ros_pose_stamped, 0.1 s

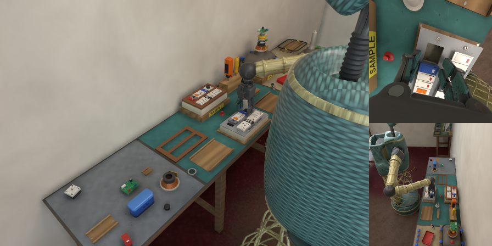R 416 -580 73, -1 -3 -100, -96 28 0, 53. Camera 124 647 933, 38 -70 -61, -89 -44 -6
pose: {position: {x: 0.4161, y: -0.5800, z: 0.0726}, orientation: {x: 0.599, y: -0.801, z: 0.012, w: 0.012}}
gripper: {position: 0.0527}

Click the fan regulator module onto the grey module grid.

pose: {position: {x: 0.4307, y: -0.5587, z: 0.0960}, orientation: {x: 0.603, y: -0.798, z: 0.012, w: 0.012}}
